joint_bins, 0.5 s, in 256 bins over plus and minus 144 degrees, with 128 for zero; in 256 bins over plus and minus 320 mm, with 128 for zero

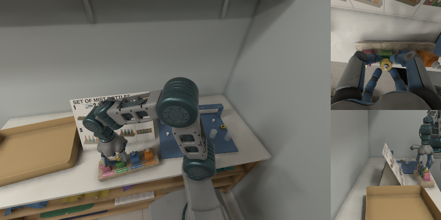R joints 5 -73 13 109 0 59 -163, 355 315 123, -1 -1 -100, -62 -78 1, 38, tips 0 -29 158, 28 0 157, 0 29 158, -29 0 157. Torso joints 543. Base. Camera 20 148 719, 71 -13 -70, -18 -98 0

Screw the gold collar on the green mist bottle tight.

128 128 128 128 128 128 128 18 128 132 128 125 128 128 128 125 128 132 128 128 128 128 128 128
